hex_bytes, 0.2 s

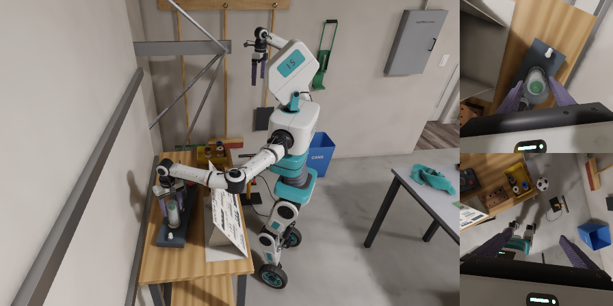R 173 564 1575, 0 100 0, 45 0 89, 128. L -269 963 902, 0 100 0, -82 0 -57, 68. Base. Camera 1105, 0 57 82, 100 -1 0

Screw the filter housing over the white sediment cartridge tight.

8008008008008008000008008008008007FA6E7A18800800800
